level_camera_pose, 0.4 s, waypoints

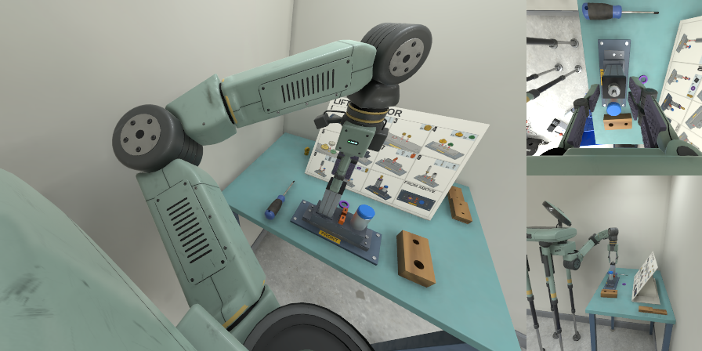R 182 289 304, 0 100 0, 53 0 85, 47. Base. Camera 484, 0 68 73, 100 0 0
R545572326500600500553500585047 B500500500

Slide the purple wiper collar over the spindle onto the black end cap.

R555563332500600500553500585047
